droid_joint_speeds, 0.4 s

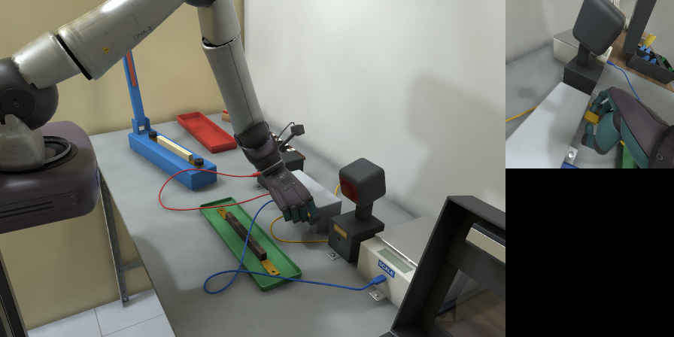R joints 1 61 10 98 90 -43 -4, 587 -43 33, 31 4 -95, 8 -100 -2, 11, tips 15 29 106, 18 65 109, 6 45 62, -10 44 56, -22 42 51. Torso joints 771. Base. Camera 126 -727 583, 38 80 -46, 90 -43 0

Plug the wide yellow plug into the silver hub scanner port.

[-0.02, -0.01, -0.02, 0.07, -0.06, 0.00, 0.13, 0.88, 0.000, 0.002, 0.000, 0.000, 0.000, 0.000, 0.000, 0.000, 0.000, 0.000, 0.000, 0.000, 0.000, 0.000, 0.000, 0.000, 0.000, 0.000, 0.000]
